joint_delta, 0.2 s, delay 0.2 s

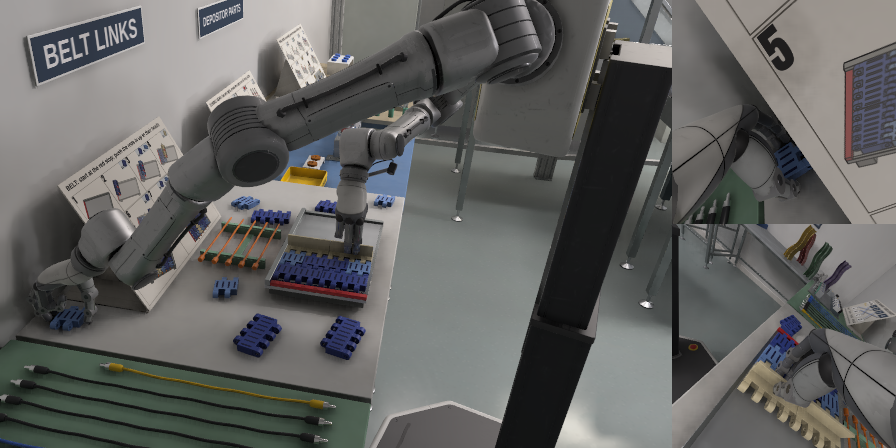R joints 36 28 -78 115 52 -55 -24, 356 67 66, 3 2 -100, -34 94 1, 1, tips 17 42 134, 26 59 135, 7 58 135, -11 47 60. L joints 56 45 -120 42 28 -9 116, 753 515 19, 4 2 -100, -93 -37 -5, 59, tips 12 -13 134, 26 -88 135, 6 -89 135, -10 -44 71. Torso joints 940. Base. Camera -55 1087 729, 36 -80 -48, -90 -44 6

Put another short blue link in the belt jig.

R500500500500500500500503t500498500i500502500m500501500r500499500 L499499501498500500500485t502492500i500509500m500509500r500500500 B500500500
